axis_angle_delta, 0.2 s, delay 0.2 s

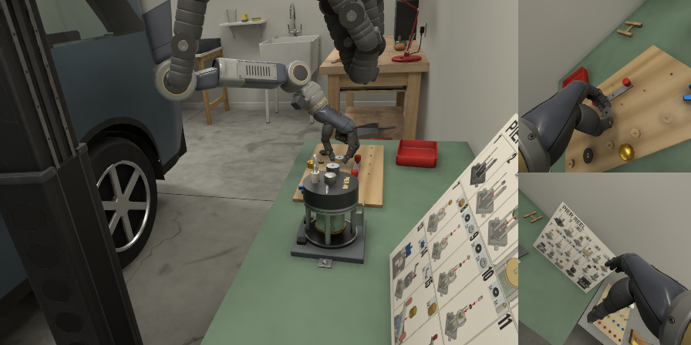R 369 -393 1248, 0 0 -100, 100 0 0, 96, tips 15 -12 123, 21 106 124, 4 106 125, -13 107 122, -28 104 102. L 491 289 893, 0 0 -100, -98 21 0, 17, tips 15 -31 124, 24 -63 125, 7 -62 125, -10 -43 55, -22 -42 50. Base. Camera 389 -649 1288, -11 90 -42, 99 8 -8

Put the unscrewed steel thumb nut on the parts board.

right position: 0.0 0.0 0.0
left position: 0.0 -0.1 -1.8; rotation: 0.92 -0.36 0.14 0.1; gripper: 0.2; thumb: 0.0 -0.7 -0.2; index: -0.1 0.5 -0.2; middle: 0.0 0.5 -0.2; ring: 0.0 0.0 0.0; little: 0.0 0.0 0.0
base: 0.0 0.0 0.0
